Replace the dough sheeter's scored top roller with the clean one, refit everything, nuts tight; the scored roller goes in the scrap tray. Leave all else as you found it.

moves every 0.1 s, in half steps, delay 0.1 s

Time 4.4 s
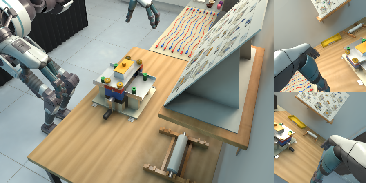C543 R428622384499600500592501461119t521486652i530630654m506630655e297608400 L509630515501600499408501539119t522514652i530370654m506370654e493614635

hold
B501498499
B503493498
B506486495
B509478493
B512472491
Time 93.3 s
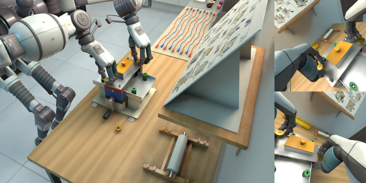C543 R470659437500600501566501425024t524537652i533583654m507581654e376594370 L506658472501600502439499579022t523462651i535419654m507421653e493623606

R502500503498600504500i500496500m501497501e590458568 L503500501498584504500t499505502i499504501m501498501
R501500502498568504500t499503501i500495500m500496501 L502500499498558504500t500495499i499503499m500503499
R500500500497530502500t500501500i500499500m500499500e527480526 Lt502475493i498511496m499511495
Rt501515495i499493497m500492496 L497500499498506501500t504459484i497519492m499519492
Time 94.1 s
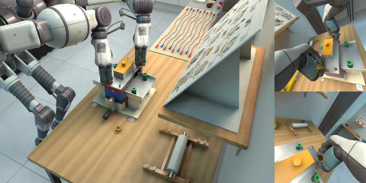C543 R471660437500600499507499400016t522541652i534578654m508577654e393585382 L507658472500600500491500600015t521459652i534422654m509424653e492627608

R497498499500412500500t503527490i498484495m500487495e423514447 L496498500502426499500t505463483i496522492m498518492
R496498498500400500500t503526491i498485496 L495498499502414499500t504468487i495517494m498515494e504484484
R497498499502400499500t503528489i497484495m500486494 L497498499502410499500t503474490i496513495m499512495
R499498498502404499500e401538444 L499500498502404499500t503478492i497512496m500511496
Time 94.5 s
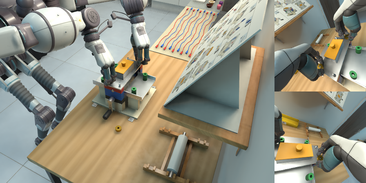C543 R471660437499600499547500412015t521541652i534577654m508577654e381587374 L507658472500600500457500590014t522459652i535424654m508424653e492624608

R499498498502412499500t503525490i497486495m500488495 L499500498501400497500t502481493i497511496m500509496
R499498498502414499500t502514496i499492498m500493498e416540459 L501498497502396496500t501489497i498506498m500505498e522468411
R499498498502414499500t500501500i500499500m500499500 L502498499503392498500t500499500i500501500m500501500
R499498498503422498500t500499500i500501500m500500499 L502498499503404498500t499500500i501500500m500499500e515474399
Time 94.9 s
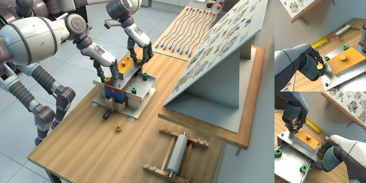C543 R470659437499600498594500466016t521541652i534577654m509577654e363595365 L506658472499600499406500535015t523460652i534423654m508424653e495621595

Rm500500499 L502498499503446498500i500499500m500499500e507478436
R501498502503498501500t500500499i500500499m500501499 L501498502503496498500t500499499m500499500e499480491
R500498504501544502500i500501500m500501500e531506505 L500500504503552501500t501499499i500499500m500499500e492492551
R501498506500574500500t500497500i500503500m500504500 L500500504501590502500t501502499i500496500m500496500
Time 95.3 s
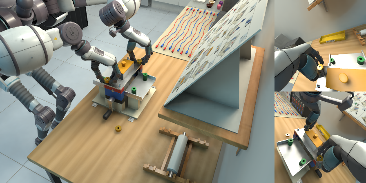C543 R470659436500600499600500497020t521539652i535579655m509579654e356600361 L506658471500600500400500496020t522462652i535421654m508422653e497616584

R501500506500586500500i500503500 L502500503498606501500e480522602
R504500502500586500500i499503500m500503500 L502500503498606501500i500498500
R503500501500590500500t500498500i499501500m500501500e592462546 L501498502497600502500t500502501
R500502500498594501500m500499500e596458553 L500502500497594502500t499501501
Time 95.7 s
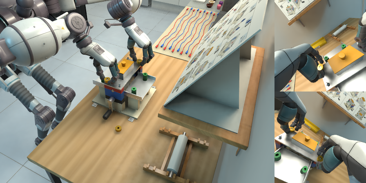C543 R470659437500600500585500447026t521536652i534583655m509583654e368597366 L506657472500600502418499558025t523464651i535418654m508419654e494619601

R503502501498598501500t500501501i500496500m500498500e597450564 L503500501497590502500t499501502i499503500m501501501
R504502502499600503500t500502501i500495500m500496500e597460566 L503502501497588502500t499498501i499504500m501503501
R502502503498594504500t500503501i500495500m500496501e586464564 L503500501497580502500t499497500i499505500
R500502500497558502500t500503500i499500500m500496500 L502500499498548504500t500498500i499501500m501500500
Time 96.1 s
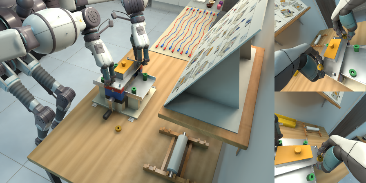C543 R471659437501600501533501406024t521536653i534580655m509581654e386589376 L506657472501600501469499595025t522465653i534420654m509419655e492624608

R500500500497510502500t501505499i499497499m500498499e510482513 L500500500499508503500t501488497i499505498m500505498
R497500499498454501500t502516495i499491497m500492496 L496500500500462500500t503472490i498514495m499512494
R496498500498416501500t503527490i498485495m499488494e431506457 L496500500500430500500t504467487i497517494m499515493
R495498499500400500500t503529488i498485495m499486494 L497498499500414500500t505468487i497517494m499514494e502484492
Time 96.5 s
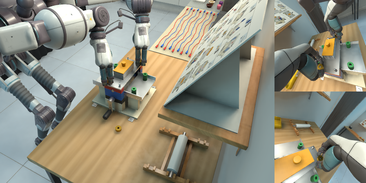C543 R471659437499600500522500402019t522540653i533578654m509580654e390586380 L507658472500600501479499598017t521460652i534421654m509422653e492626608

R496498498500400500500t503534485i497482493m499483492 L499498498501410497500t506465485i497520493m499516493
R498498497501404497500t503534485i497481493m500482492e401538444 L499498498501404497500t506462482i497522492m499518492
R498496497501412497500t503535484i497480493m500481492 L499498498501400497500t506461482
R498496497502416499500t502522492i498488497m500489496 L501498497503396498500t502475491i497514496m500511496
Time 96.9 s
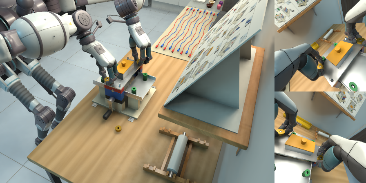C543 R470660437499600499579500438016t522542652i534577654m508579654e372591369 L506658472499600500426500567015t522458652i535422654m508424653e493622604

R501498497502414499500t501504499i499498499m499498499e422542465 L502498496503392498500t499496499i499502499m500502499e520470391
R501498497502420499500t501499500i500501500m499500500 L503498498503400498500t499501500i499499500m500499500
R501498497502452499500 L502498499502440496500i500498500e506472431
R502498499504494500500t500500499i500501500m500501500 L503498501503492498500t500500499i500498500m500499500
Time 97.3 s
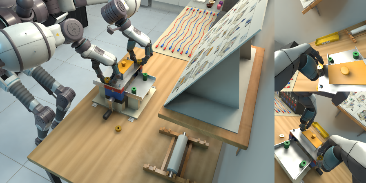C543 R470659437500600498600500492019t523540653i534579654m508580654e357599362 L506658471499600499400499502018t522461653i535422654m509423653e497618586

R501498502503540501500e524512502 L502498503502548499500i500498500m500499500e492488546
R500500504502572499500t499500499i499502499m500502499 L500502504501588502500t501500500i500498500m500497500
R501502506500584500500t499499500 L499500503501604502500i500499500m500498500e482518601
R504500502500586500500 L502500503498606501500
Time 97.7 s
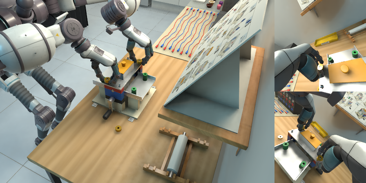C543 R470659437500600500597500475021t523539652i534580654m508581654e361601362 L506657471500600501403500523022t522462652i535419654m509421653e496616591

R503500501500588500500m500499500e589458545 L501500502497602502500
R503502501498594501500 L501500502497594502500m500501500
R501500502499598503500t499496501i500501501m501500501e599450563 L500500500497590502500t499500501i499499501m500501501e490524538
R501500502499600503500i500499501m501497501e597458566 L502500499497588502500t500498500i499501500m500500501
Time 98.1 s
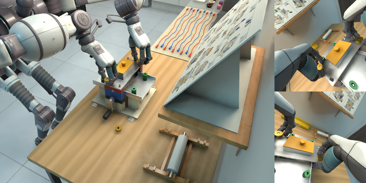C543 R470659437501600501571500430023t522538652i533581654m508581653e377594370 L506658472501600502435499576023t522463652i535419654m509420653e493621606

R503498501497596502500i500498501e586454568 L502500499498582504500t502480494i498510497m500508497
R501500502497562502500i500496500m500495500e554462549 L502498499498550504500t504463485i497519494m499517492
R500500500497516502500t501509498i500497499m500497498e514466524 L502498499497512502500t505457479i497521492m499521490
R497500499499460503500t503527492i499489496m500489495 L499498498500466500500m499519491
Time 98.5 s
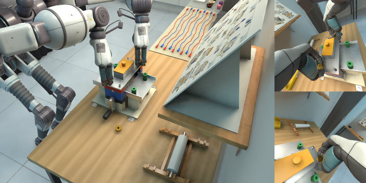C543 R471659437500600500510500401026t521534653i533580655m509579655e392586381 L507658472500600501488499599017t523459652i533421654m508422653e492625608

R497500499501420502500t505542483i497481493m499481491 L498498497500432500500t504458479i497522492m499520491e499488505
R497498499500402500500t505541481i497478492m499479490 L498498497500416500500
R497498499499402498500t504541480i497476491m499479490 L501498497501412497500t504460481i497521493m500520491
R499498498501406497500e405540444 L501498497501408497500t504463483i497519494m501519492
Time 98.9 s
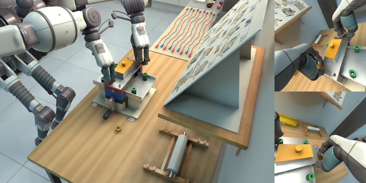C543 R470659437499600499551500414016t524542652i533579654m509576653e382587375 L506658472499600500453500588015t522458652i534422654m507422653e492623608

R501496497502412499500t501538482i496478492m499481491 L502498499501402497500t504466485i497515495m501517493
R502496499502414499500t500526489i497486495m499487494 L502498499502396499500t502476491i498510496m500512495
R502498499502414499500t500508498i499496499m500496499e422540465 L503498498503394498500t500493498i499503499m499504498
R502498499502416499500t501500500i500501500m501500500 L504498500503396498500t500501500i500500499m499501500
